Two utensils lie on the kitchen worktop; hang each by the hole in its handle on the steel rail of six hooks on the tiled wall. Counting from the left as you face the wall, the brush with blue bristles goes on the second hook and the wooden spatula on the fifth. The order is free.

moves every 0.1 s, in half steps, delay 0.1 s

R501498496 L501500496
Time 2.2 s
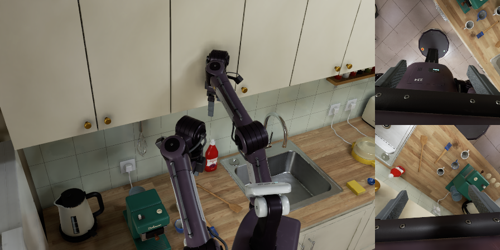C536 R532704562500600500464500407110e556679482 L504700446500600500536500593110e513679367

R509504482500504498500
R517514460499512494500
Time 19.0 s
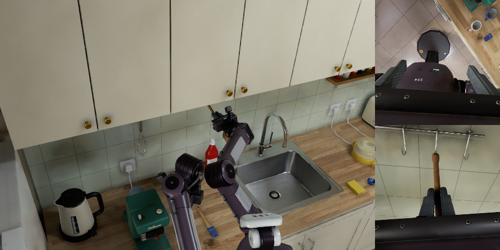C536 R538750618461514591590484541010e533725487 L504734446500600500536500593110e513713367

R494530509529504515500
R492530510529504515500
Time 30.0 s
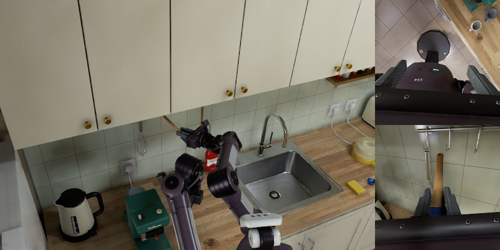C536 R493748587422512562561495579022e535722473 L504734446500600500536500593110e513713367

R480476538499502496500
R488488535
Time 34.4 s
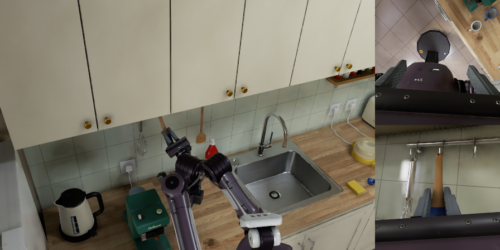C536 R478766607442447562579481558022e533738510 L504734446500600500536500593110e513713367

R491510520520498509500e502554555
R497506515515500505522e501542538
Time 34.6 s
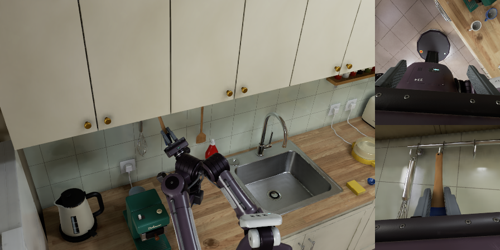C536 R476768610444438556580480557022e534744516 L504734446500600500536500593110e513713367

R499500504e500524520
hold
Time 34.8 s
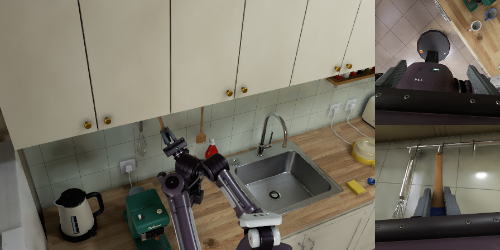C536 R476768612446434552580479556022e534747518 L504734447500600500536500593110e513713367

hold
hold
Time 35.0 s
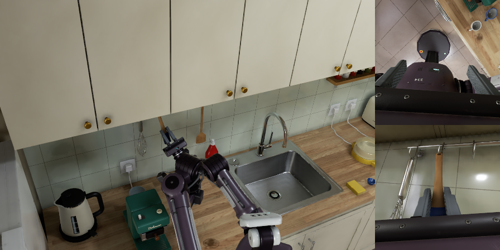C536 R476768612445435553580478556023e534746518 L504734446500600500536500593110e513713367

hold
hold
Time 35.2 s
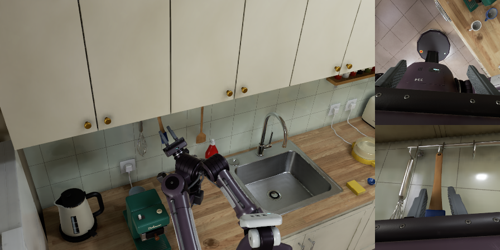C536 R476768612445435553580478556044e534746518 L504734446500600500536500593110e513713367

hold
hold
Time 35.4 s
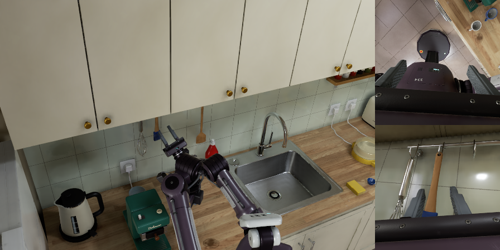C536 R476769612445435553580478556044e534746518 L504734447500600500536500593110e513713367

hold
hold
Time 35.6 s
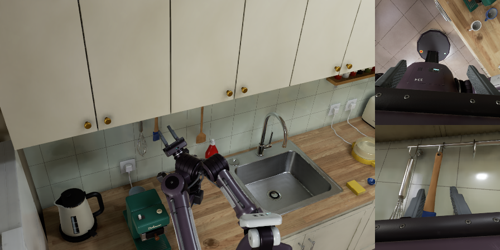C536 R476769612445435553580478556044e534746518 L504734447500600500536500593110e513713367

hold
hold
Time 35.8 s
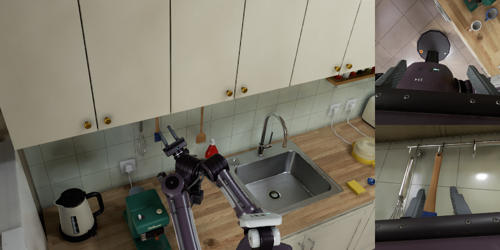C536 R476768612445435553580478556044e534746518 L504734446500600500536500593110e513713367

R508500478495500495509
R515502459490500488517
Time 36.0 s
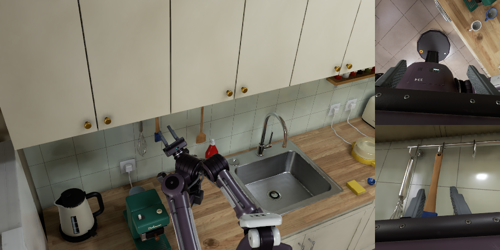C536 R476769612445436553580478556044e534744516 L504734447500600500536500593110e513713367

R524500439485498482500
R530500428480500479526
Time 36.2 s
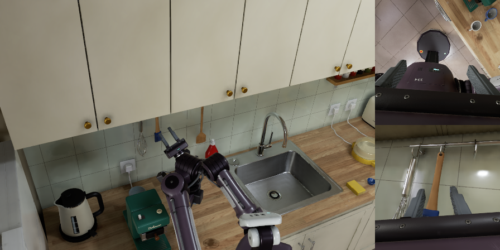C536 R478769607441442556578476558044e533738509 L504734447500600500536500593110e513713367

R531502425478500478500
R530504430478500478525
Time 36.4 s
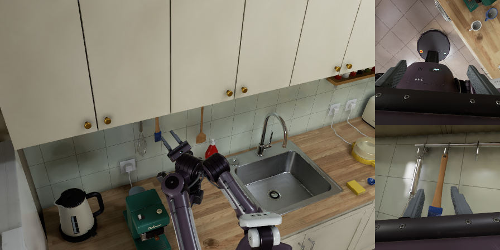C536 R481770598437452561576475560061e532731499 L504734446500600500536500593110e513713367

R528506438480500479500
R523506447485500482509
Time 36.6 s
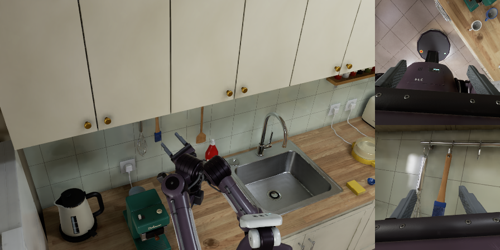C536 R484770591433462564574474562079e531728489 L504734446500600500536500593110e513713367

R517504460487500486500
R513500471492500491500
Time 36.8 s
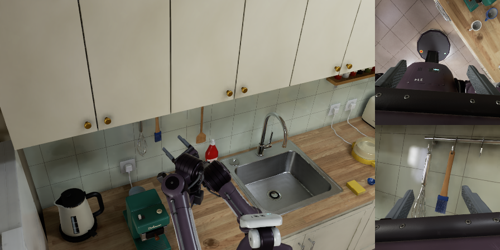C536 R487771586431470566572472563088e529727481 L504734446500600500536500593110e513713367

R509498482497500494500
hold
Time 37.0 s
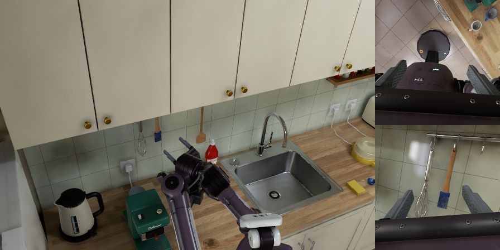C536 R488771583430474567571472564088e528727478 L504734446500600500536500593110e513713367

R502498498500500500500
hold
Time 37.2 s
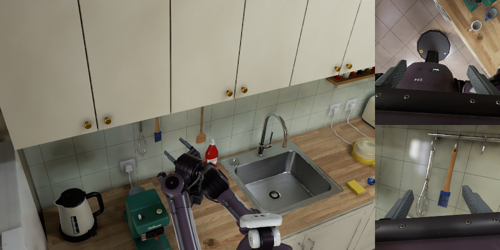C536 R488771583430475567571472564088e528727478 L504734446500600500536500593110e513713367

R502498498
hold
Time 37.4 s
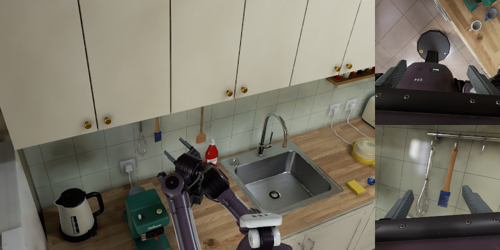C536 R488771583430475567571472564088e528727478 L504734447500600500536500593110e513713367

hold
hold
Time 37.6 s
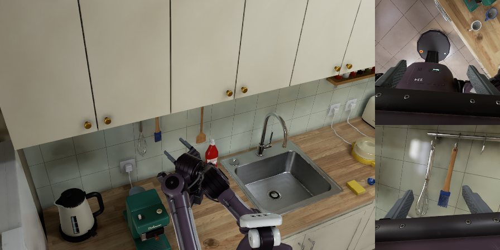C536 R488771583430475567571472564088e528727478 L504734446500600500536500593110e513713367

hold
hold
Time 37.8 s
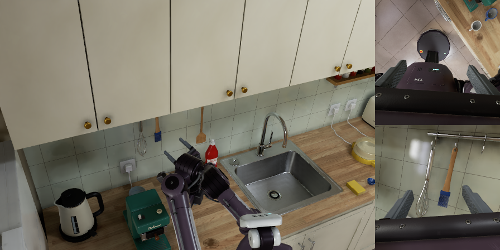C536 R488771583430475567571472564088e528727478 L504734446500600500536500593110e513713367

hold
hold
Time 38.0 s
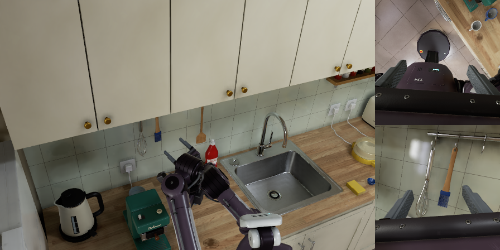C536 R488771583430475567571472564088e528727478 L504734446500600500536500593110e513713367

hold
hold
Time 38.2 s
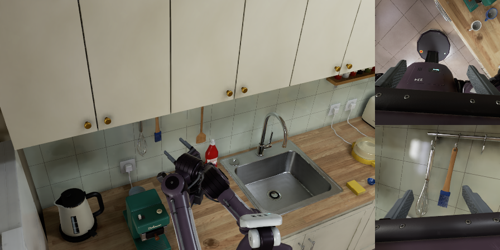C536 R488771583430475567571472564088e528727478 L504734446500600500536500593110e513713367

done
